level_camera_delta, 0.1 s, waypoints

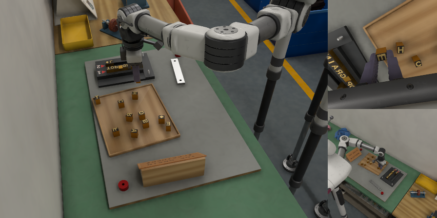R -114 687 901, -1 100 1, 8 1 -100, 18. Base. Camera 772, -2 68 73, 100 3 0

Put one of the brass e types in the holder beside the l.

R496497507500479499482 B499500500
